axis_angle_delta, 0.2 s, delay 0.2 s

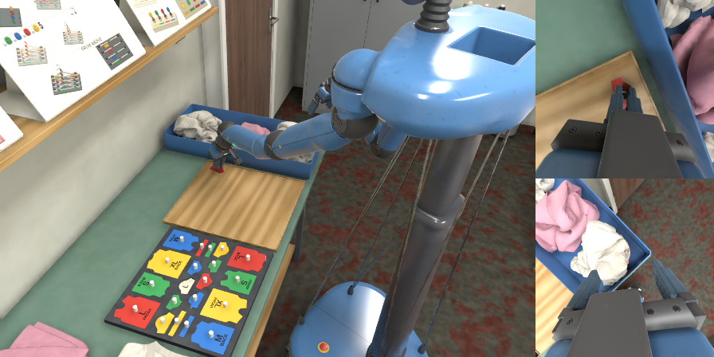R 517 -308 227, 41 -9 -91, -21 -98 0, 94. L 734 79 38, 38 -9 -92, -21 -98 0, 11. Base. Camera -355 1058 1105, 51 -60 -62, -75 -66 2

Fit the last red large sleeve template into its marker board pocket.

right position: 0.0 0.0 0.0
left position: -0.4 0.6 3.0; rotation: 0.01 0.00 1.00 1.0; gripper: 0.0
